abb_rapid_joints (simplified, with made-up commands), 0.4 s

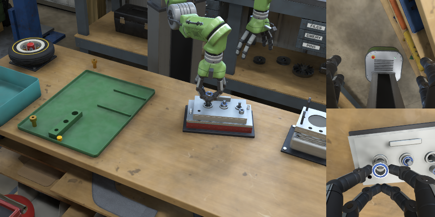R joints 14 12 36 63 121 145 62, 548 -315 127, -1 -1 -100, 69 72 -1, 22, tips 19 -19 146, 18 19 146, -18 6 146, -18 -5 146. L joints -26 -37 79 67 125 141 -118, 386 47 134, 0 0 -100, 0 -100 0, 126, tips 18 74 147, 18 -74 147, -18 -74 147, -18 74 147. Torso joints 787. Base. Camera 1491 -1130 984, -67 44 -60, 54 84 2
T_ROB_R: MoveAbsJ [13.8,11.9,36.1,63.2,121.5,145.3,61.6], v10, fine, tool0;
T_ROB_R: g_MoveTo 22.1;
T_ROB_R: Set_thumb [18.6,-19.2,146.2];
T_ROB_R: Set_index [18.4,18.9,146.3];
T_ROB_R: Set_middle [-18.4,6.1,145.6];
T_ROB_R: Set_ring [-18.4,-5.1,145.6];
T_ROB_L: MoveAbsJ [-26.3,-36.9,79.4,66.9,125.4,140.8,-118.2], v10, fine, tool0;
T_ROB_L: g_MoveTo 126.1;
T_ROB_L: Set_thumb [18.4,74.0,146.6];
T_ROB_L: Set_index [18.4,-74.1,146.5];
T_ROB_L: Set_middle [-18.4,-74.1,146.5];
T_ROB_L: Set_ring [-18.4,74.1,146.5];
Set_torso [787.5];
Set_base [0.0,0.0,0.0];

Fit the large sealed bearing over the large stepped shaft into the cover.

T_ROB_R: MoveAbsJ [13.7,12.2,34.8,63.8,122.8,143.9,62.9], v20, fine, tool0;
T_ROB_R: g_MoveTo 7.5;
T_ROB_R: Set_thumb [18.6,-9.1,142.5];
T_ROB_R: Set_index [19.4,4.9,141.3];
T_ROB_R: Set_middle [-18.4,-6.3,139.6];
T_ROB_R: Set_ring [-18.4,7.2,139.7];
Set_base [0.1,0.0,0.0];
